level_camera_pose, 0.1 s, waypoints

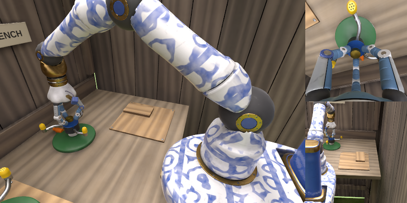R -317 396 510, 0 100 0, -93 0 -37, 32, tips 0 -24 147, 21 12 147, -21 12 147. Base. Camera 506, 2 52 85, 100 -3 0
R421599378500600500407500463032t500500500i500500500m500500500 B500500500

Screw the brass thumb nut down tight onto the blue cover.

R421599378500600500420500440032m501499499
